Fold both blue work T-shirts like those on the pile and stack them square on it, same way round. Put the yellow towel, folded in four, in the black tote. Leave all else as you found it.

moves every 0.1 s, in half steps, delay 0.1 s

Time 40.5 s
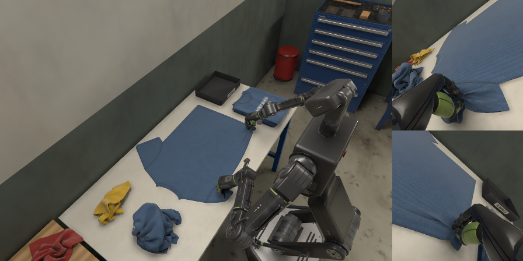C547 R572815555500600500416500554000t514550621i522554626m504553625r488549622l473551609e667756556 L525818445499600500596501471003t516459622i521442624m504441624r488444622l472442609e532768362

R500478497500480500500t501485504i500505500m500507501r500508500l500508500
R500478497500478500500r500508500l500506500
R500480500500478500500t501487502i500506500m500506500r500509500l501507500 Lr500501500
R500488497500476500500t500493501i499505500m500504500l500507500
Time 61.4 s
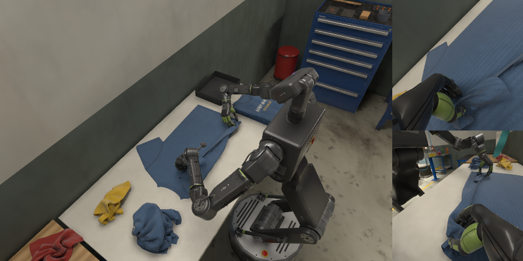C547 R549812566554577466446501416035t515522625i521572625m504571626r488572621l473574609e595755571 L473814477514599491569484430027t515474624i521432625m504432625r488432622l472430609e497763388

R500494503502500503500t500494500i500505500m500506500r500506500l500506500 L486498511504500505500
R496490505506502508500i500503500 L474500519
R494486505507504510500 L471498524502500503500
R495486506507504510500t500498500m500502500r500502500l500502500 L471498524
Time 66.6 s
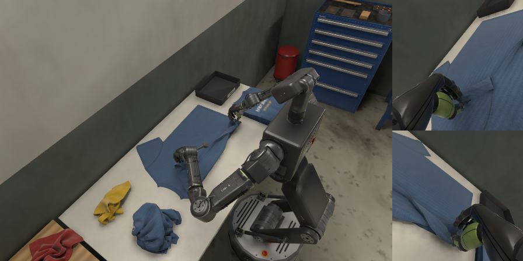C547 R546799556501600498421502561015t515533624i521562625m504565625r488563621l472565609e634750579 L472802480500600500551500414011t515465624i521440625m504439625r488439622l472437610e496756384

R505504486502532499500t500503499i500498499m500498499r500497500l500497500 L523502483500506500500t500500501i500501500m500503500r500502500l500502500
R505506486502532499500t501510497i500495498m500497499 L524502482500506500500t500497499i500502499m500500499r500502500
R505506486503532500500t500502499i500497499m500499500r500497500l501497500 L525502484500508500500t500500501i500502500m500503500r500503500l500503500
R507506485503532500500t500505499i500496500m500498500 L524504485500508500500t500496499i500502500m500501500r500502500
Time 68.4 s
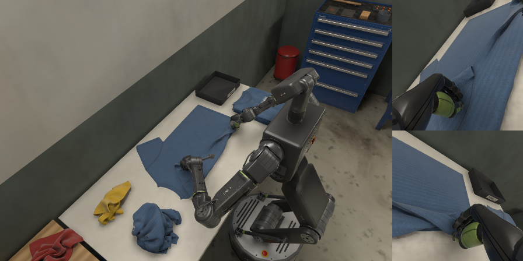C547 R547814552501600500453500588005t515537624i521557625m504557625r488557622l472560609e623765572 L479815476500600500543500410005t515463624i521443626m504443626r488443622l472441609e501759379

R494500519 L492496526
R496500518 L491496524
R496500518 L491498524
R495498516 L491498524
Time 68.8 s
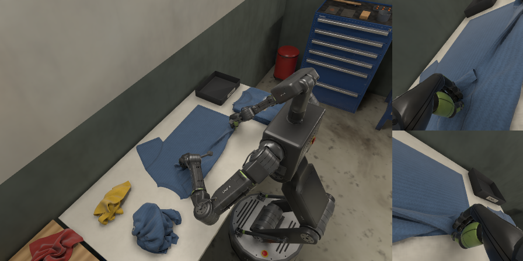C547 R546814555501600500453500588005t515537624i521557625m504557625r488557622l472560609e623764573 L477815481500600500543500410005t515463624i521443626m504443626r488443622l472441609e499762383

R496500515 L491498524
R497500517501502502500 L491498524500502500500
R496500518 L491496524
R495498516 L491498524
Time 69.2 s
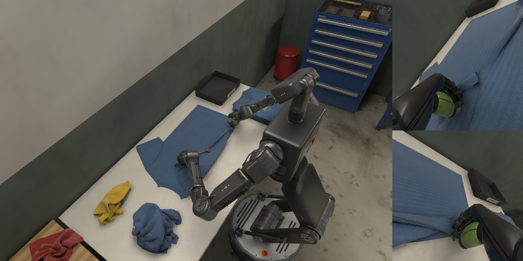C547 R544815559500600500453500588005t515537624i521557625m504557625r488557622l472560609e624763573 L474815486500600500542500409005t515463624i521443625m504443626r488443622l472441609e498764389

R495498516 L491498524
R495500516 L492498523
R496500518 L491498524
R496500518 L489498523
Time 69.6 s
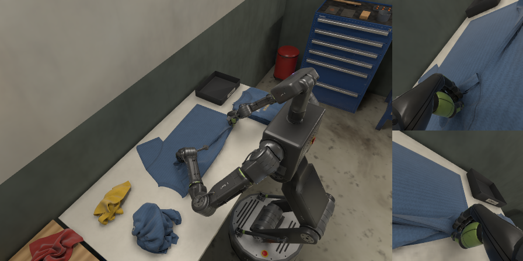C547 R543815563500600500453500588005t515537624i521557625m504557625r488557622l472560609e624762574 L472815492500600500542500409005t515463624i521443625m504443626r488443621l472441609e497765395

R495498516i501500500 L491498524
R495498516 L491498522
R496500518 L492498523
R496500518 L491498522
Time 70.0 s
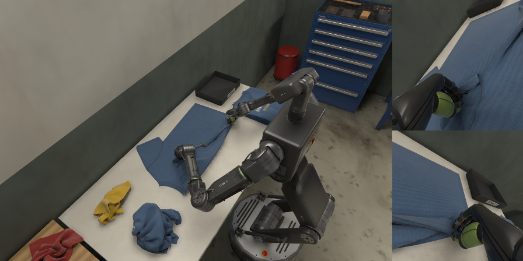C547 R541815567500600500453500588005t515537624i521556625m504557625r488557622l472560609e624761574 L469816497500600500542500409005t515463624i521443625m504443626r488443621l472441609e496766400

R496498518e496490505 L491498524
R494498519i499501501 L489498523
R495500516 L491498524
R496500518 L489498523
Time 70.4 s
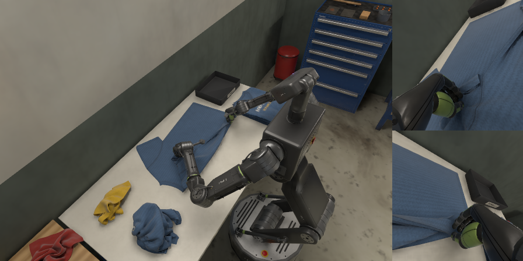C547 R540815571500600500453500588005t515537624i522556625m504557625r488557622l472560609e624760575 L467816502500600500542500409005t515463624i521443625m504443626r488443621l472441609e495767406

R496500518i500501500m501500500 L491498522
R494500519i500502500 L491498522
R494500519 L492498523
R495500516 L489498523
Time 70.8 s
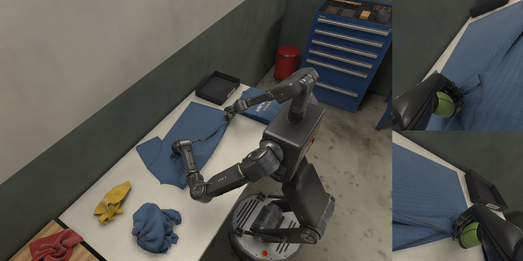C547 R539815575500600500453500588005t515537624i521556625m505557625r488557622l472560609e624759576 L465816507500600500542500409005t515463624i521443625m504443626r488443621l472441609e494767411

R495500516 L491498522
R495496516m499500500 L491496522
R495488514500496500500 L490488517500498503500
R494478509500494500500 L490480513500494503500
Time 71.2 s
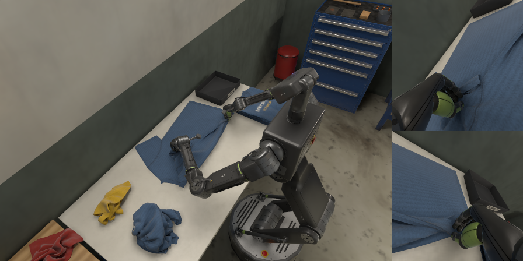C547 R537815579500600500453500588005t515537624i521557625m505557625r488557622l472560609e623759576 L462816512500600500542500409005t515463624i521443625m504443626r488443621l472441609e494767417

R493472508500492500500 L490474510500494500500
R492470506500492500500i501500500 L492474509502494499500
R492470506501492502500i500499500 L492474509500494500500
R492470503501492502500 L492474509500494500500
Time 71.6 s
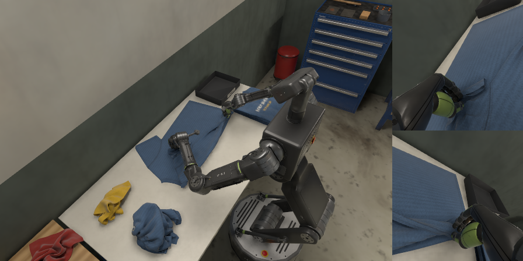C547 R535811581500600500449500586006t515537624i521558626m504557625r488557622l472560609e623756577 L460811515500600500546500411005t515463624i521443625m504443626r488443621l472441609e493766420

R492470506500492500500 L490474510500494500500
R492472506500492500500 L489476508500494500500
R492472506500492500500 L490474510501494502500
R494472505500492500500 L490474510501492502500
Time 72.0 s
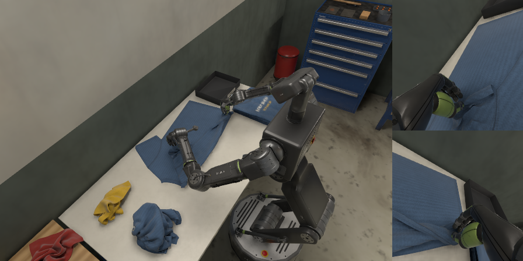C547 R533805582500600500444500583005t515537624i521557626m504557625r488557622l472560609e623754578 L458806517500600500550500413005t515463624i521443625m504443626r488443621l472441609e492764423

R493470508500494500500 L492474509500492500500
R493472508500494500500e495482506 L490476507500494500500e492482516
R497482502 L495484504
R499492498500498500500
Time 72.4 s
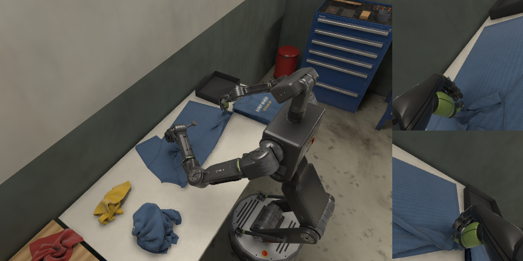C547 R532799584500600500439500580005t515537624i521557626m504557625r488557622l472560609e623751579 L455801520500600500554500416005t515463624i521443625m504443626r488443621l472441609e491761426

hold
hold
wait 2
R497504490500498500500t500496500i500504500m500504500r500504500l500504500 L499502496500504500500t500503500i500497500m500497500r500497500l501497500
R494510482500496500500t500494500i500506500m500506500r500506500l500506500 L498504491500508500500t500506500i500494500m500494500r500494500l501494500
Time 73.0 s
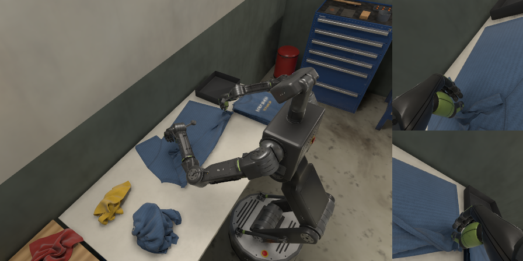C547 R531798584500600500439500579005t515537624i521557626m504557625r488557622l472560609e622750579 L455801520500600500554500416005t515463624i521443625m504443626r488443621l472441609e490760426

R493512478500494500500t500493500i500507500m500507500r500507500l500507500 L499504488500510500500
R492512479 L499504488502510499500t500505500i500495500m500495500r500496500l500495500
R492512479500496500500t500493500i500506500m500506500r500506500l500506500 L499506488502510499500t500505500i500495500m500495500r500496500l500496500
R492512479501494502500t500495500 L498506487500510500500t500505500i500495500m500495500r500495500l500495500
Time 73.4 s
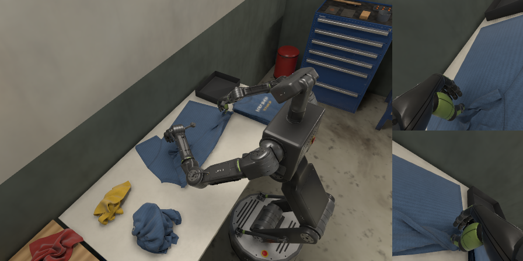C547 R530801580500600500436500577018t515530624i521564626m504564625r488564622l472567609e621752579 L455802518500600500549500413017t515469624i521437625m504437626r488437621l473435610e490761425

R492510479501494502500t500492500i500507500m500508500r500507500l500507500 L499504488500510500500t500505500i500495500m500495500r500494500l500495500
R492510479500496500500t500496500i500504500m500505500r500504500l500504500 L500504490500510500500t500505500i500496500m500496500r500495500l500495500
R493512480500496500500t500492500i500508500m500508500r500508500l500507500 L500506490500510500500t500505500i500495500m500495500r500495500l500495500
R493514480500496500500 L499506488500510500500
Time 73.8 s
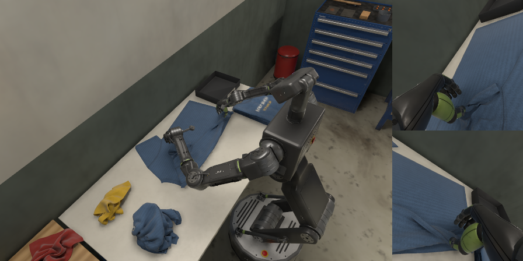C547 R528804576500600500433500575033t515523624i521570626m504571625r488571622l472573609e619754578 L454804516500600500542500409028t515475624i521432625m504431626r488431621l473429610e490761423

R496516488l500504500 L500510493
R501518494 L500516497
R502520499 L502520499
R502520499 L502518499
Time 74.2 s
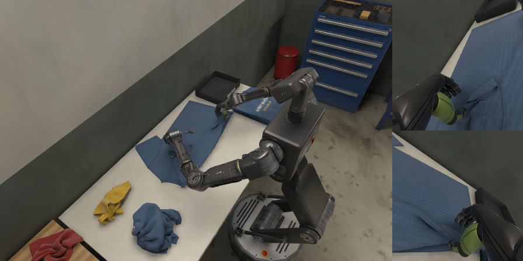C547 R527808574500600500432500573044t514518624i521576626m504576625r488577622l472578609e618756577 L454807515500600500538500407035t514478624i521428625m504428626r488427622l473426610e491761422

R502520499 L502518499
R500520497 L503518498
R500522497 L503518498
R502520499 L502518499
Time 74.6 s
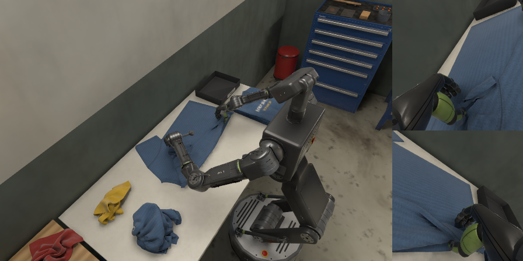C547 R527813574500600500432500573044t514517624i521576626m504576625r488577622l472578609e618758576 L454811515500600500538500407035t514478624i521428625m504428626r488427622l473426610e492763422

R503510500
R502502499
hold
hold
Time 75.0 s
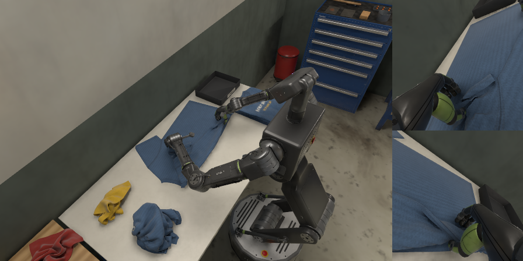C547 R527816574500600500432500573044t514517624i521576626m504576625r488577622l472578609e618759575 L454814515500600500538500407035t514478624i521428625m504428626r488427622l473426610e492764422

hold
Rt501504500i500496500m500496500r500496500l500497500 Lt501499500m500501500r500504500l500504500
Rt501506500i500497500m500499500r500494500l500494500 Lt501494499i500503499m500502499r500506500l500506500
Rt501510499i500495499m500498500r500494500 Lt500497500i500503500m500503500r500502500l500502500
Rt501511499i500494499m500498500r500495500l500495500 Lt500496500i500502500m500501500r500503500l500503500
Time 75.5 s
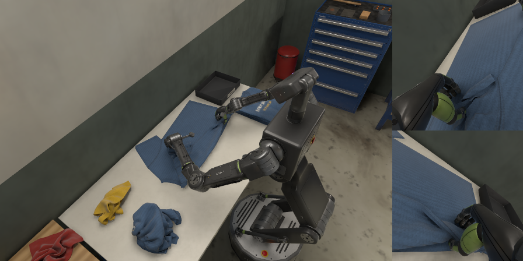C547 R527816574500600500432500573037t515521624i521573626m504574625r488573622l472574609e618760575 L454814515500600500538500407031t515475624i521429625m504429625r488432622l473430610e492764422

Rt500509498m500497499 Lt500494499i500503500m500502500r500502500l500502500
Rt500505499m500497500r500497500l500497500 Lt500501500i500501500m500501500r500499500l500499500
Rt500503500i500497500m500497500r500496500l500497500 Lt500500501i500503500m500504500r500501500l500500499
Rt500503500i500497500m500497500 Lt500499500i500501500m500501500r500503500l500503500
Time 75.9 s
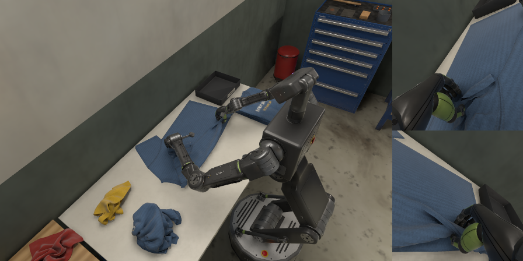C547 R527816573500600500432500573024t516531623i521568625m504572625r488568622l472570609e618760575 L454814515500600500538500407026t515472624i521432625m504431625r488432622l472430610e492764422

Rt500504500i500497500m500497500r500497500l500497500 Lt500499500i500502500m500502500r500501500l500501500
Ri500497500m500497500r500497500l500497500
Rm500497500r500497500l500496500 Lt500498500i500504500m500504500r500502500l500502500
Rt500503499i500497499m500497499r500497500 Lt500497500i500501500m500501500r500504500l500504500
